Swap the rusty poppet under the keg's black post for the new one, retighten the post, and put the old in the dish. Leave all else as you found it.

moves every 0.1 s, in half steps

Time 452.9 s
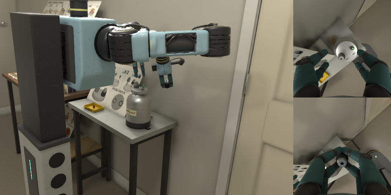C518 R528578540522590538504538408000t519495630i519507630m481505630r481494630e554518451 L495573579522597505506503400069t519543631i519458631m481457631r481543631e413527601

R442496560469500519500 L422494568507456482500
R442496562465500521500 L428498564507456480500
R440496562465500523500 L430498560507456480500
R438494566465500523500 L432498558509456480500
R434496568465500523500e442500616 L432498558509456480500
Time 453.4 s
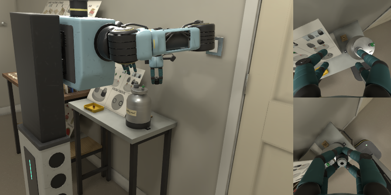C518 R516577553508599515500515401000t519495630i519507630m481505630r481494630e549517474 L481573592532593518537505407070t519543631i519457631m481457631r481543631e391527600

R430498572467500521500 L432496560507456480500
R430504572476500515500 L430496562507456480500
R434508566484500512500 L426498564507456482500
R446516552 L426498564507460482500
R461522539 L428496562506464484500
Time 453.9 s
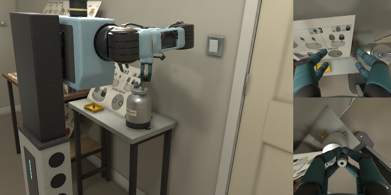C518 R503579566498600499499499400000t519495630i519507630m481505630r481494630e535519495 L466572606537587532563501422070t519543631i519457631m481457631r481543631e371525593

R477522521 L438496554506472488500
R488520510 L449496542504478492500
R496512502 L467498527
hold
hold
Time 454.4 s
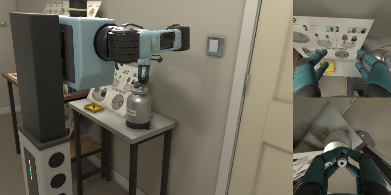C518 R501582568498600500499500400000t519495630i519507630m481505630r481494630e532521498 L458572613537585538572500430070t519543631i519457631m481457631r481543631e362523586

hold
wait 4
R500498496 L502498496
hold
hold
L500498496
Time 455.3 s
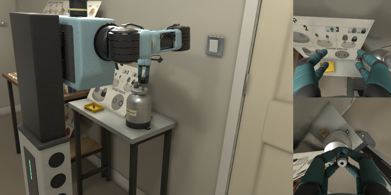C518 R501582568498600500499500400000t519495630i519507630m481505630r481494630e532521498 L458572613537585538572500430070t519543631i519457631m481457631r481543631e362523586

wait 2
R500506494
R500514494
R500522494
R500524494
R500522496
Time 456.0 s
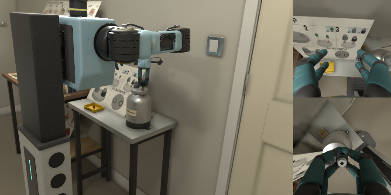C518 R501586568498600500499500400000t519495630i519507630m481505630r481494630e533523498 L458572613537585538572500430070t519543631i519457631m481457631r481543631e362523586

R500520496
hold
hold
R500502498
hold
hold
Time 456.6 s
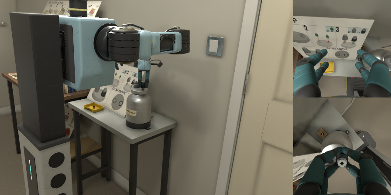C518 R501588568498600500499500400000t519495630i519507630m481505630r481494630e532524498 L458572613537585538572500430070t519543631i519457631m481457631r481543631e362523586

hold
R500500496
R500502496
R500504496502496500500
R500506498500490500500
R500508498500480500500
R500508498500472500500
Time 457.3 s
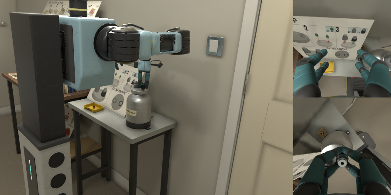C518 R501589568498600500503500400000t519495630i519507630m481505630r481494630e532525498 L458572613537585538572500430070t519543631i519457631m481457631r481543631e362523586

R498510498500466500500e496498504
R500508498500466500500e496496504
R500504496500474498500e496496504
R500500496
Rt499507497i500487494m500490495r500512494
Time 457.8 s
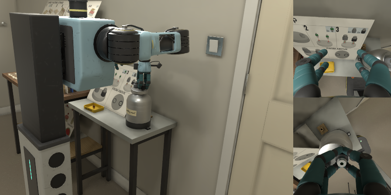C518 R501590568499600500523500403000t519496629i519506630m481502629r481495630e532524498 L458572613537585538572500430070t519543631i519457631m481457631r481543631e362524586

Rt499508496i500486493m500489494r500513493
Ri500485492m500488493r500514492
hold
R500500496500514502500
R500500496500542502500
R500498496500576500500
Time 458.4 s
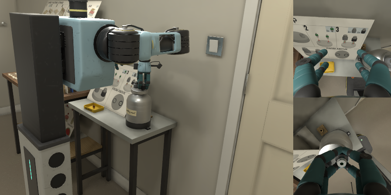C518 R501591568499600500511500401000t520496629i519505629m481502629r481496629e532525498 L458572613537585538572500430070t519543631i519457631m481457631r481543631e362524586

R500498496500608500500
R500498496498628500500e498498502
R500498496498638500500
R502498496498642500500
R502498496498644500500e498496502
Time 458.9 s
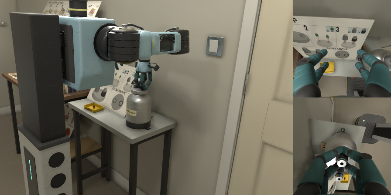C518 R501591568499600500430499429000t520496629i519505629m481502629r481496629e532525498 L458572613537585538572500430070t519543631i519457631m481457631r481543631e362523586

R502498496498644500500
R502498496498644500500
R502498496498644500500e500494502
R502498494498644500500
R500498494498644500500
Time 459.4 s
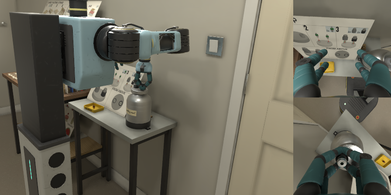C518 R501591568499600500402499520000t520496629i519505629m481503629r481496629e532524498 L458572613537585538572500430070t519543631i519457631m481457631r481543631e362523586

R500498494498644500500e500496502
R500498494498644500500
R500498494498644500500e498494502
R500498494498644500500
R500498494498644500500e498492502 Le502500502
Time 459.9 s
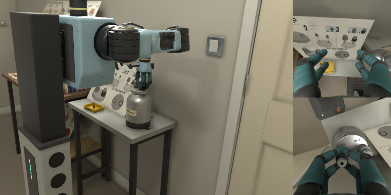C518 R501591568499600500464500593000t520496629i519505629m481503629r481496629e532523498 L458572613537585538572500430070t519543631i519457631m481457631r481543631e362523586

R500498494498644500500
R500498494498644500500
R500498494498644500500e498494500
R498498494498644500500
R498498494498644500500
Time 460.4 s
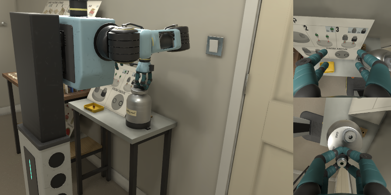C518 R501591568499600500559501581000t520497629i519505629m481503629r481496629e532522498 L458572613537585538572500430070t519543631i519457631m481457631r481543631e362523586

R498498494498644500500e498492500
R498498496500644500500
R498498496500644500500
R498498496498644500500e496490502
R498498496498644500500
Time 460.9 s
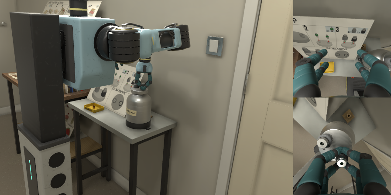C518 R501591568498600500600502494000t520496629i519505629m481503629r481496629e532521498 L458572613537585538572500430070t519543631i519457631m481457631r481543631e362523586

R498498496498636500500t499506497i500487494m500490495r500511495
R500496496498620500500t499499499i500496498m500499498r500502498
R500498496498592500500t499491501i500506501m500509501r500492501e496492502
Rt499489502i500510502m500512502r500489502
R498498496500526500500t499489502i500511502m500513503r500489502
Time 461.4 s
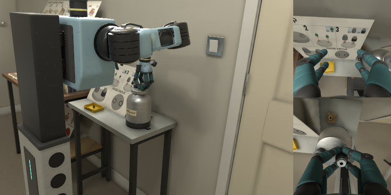C518 R501591568498600500575501434002t519490630i519508630m481508629r481492630e531519499 L458572613537585538572500430070t519543631i519457631m481457631r481543631e362523586

Rt499491502i500511502m500512503r500489502
Rt499497500m500505501r500494501
Rt500501500i500501500m500501500r500499500
R500498498500494500500m500498500
R500496498500470500500i500498500r500502500
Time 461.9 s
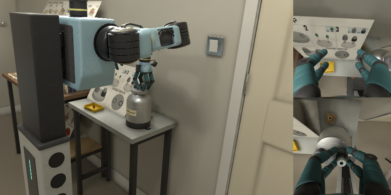C518 R501591568498600500574501432017t519484631i519517631m481517632r481483631e531519499 L458572613537585538572500430070t519543631i519457631m481457631r481543631e362523586

R500494498502438500500m500498500
R500494496502402500500
R500494496502374500500e500504500
R500494496502358500500
R500492498504352500500
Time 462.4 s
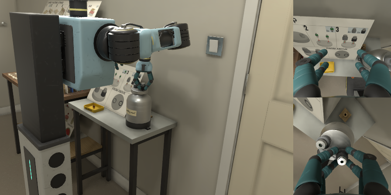C518 R501590568499600500600501500015t519484631i519516631m481515632r481484631e531519499 L458572613537585538572500430070t519543631i519457631m481457631r481543631e362523586

R500492498504350500500
R500494496502348500500e500506500
R500496496502348500500
R500496496502348500500
R500498496502348500500e500506500
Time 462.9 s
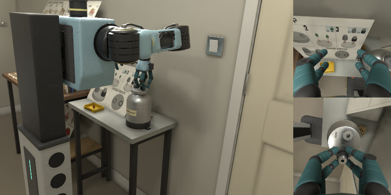C518 R501589568499600500549501587015t519484631i519516631m481515632r481484631e532521498 L458572613537585538572500430070t519543631i519457631m481457631r481543631e362523586

R500498496502348500500
R500498496502348500500
R500498498502348500500e498506502
R500498498502348500500
R500498498502348500500
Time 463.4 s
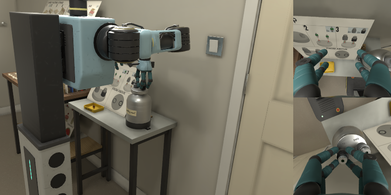C518 R501589568499600500449499586015t519484631i519516631m481515632r481484631e532522498 L458572613537585538572500430070t519543631i519457631m481457631r481543631e362523586

R500498496502348500500e496500502
R500498496502348500500
R500500496502348500500
R500502496502346500500
R500502496502346500500e500506500
